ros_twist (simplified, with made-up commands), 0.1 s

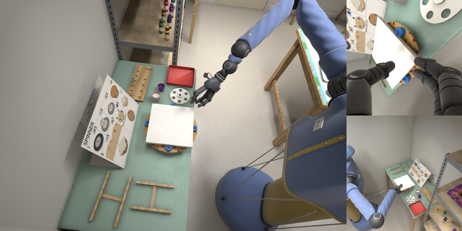R 670 -151 158, 40 55 -73, -51 -52 -68, 41, tips 0 -33 176, 15 31 178, -15 31 178. Base. Camera 599 549 1114, 14 -50 -85, -93 -37 6

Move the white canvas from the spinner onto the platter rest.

twist: {linear: {x: -0.022, y: -0.038, z: -0.056}, angular: {x: -0.09, y: -0.24, z: 0.43}}
gripper: {position: 0.042}
thumb: {thumb_x: 0.000, thumb_y: 0.000, thumb_z: 0.000}
index: {index_x: 0.000, index_y: 0.000, index_z: 0.000}
middle: {middle_x: 0.000, middle_y: 0.000, middle_z: 0.000}
cmd_vel: {linear: {x: 0.000, y: 0.000}, angular: {z: 0.00}}
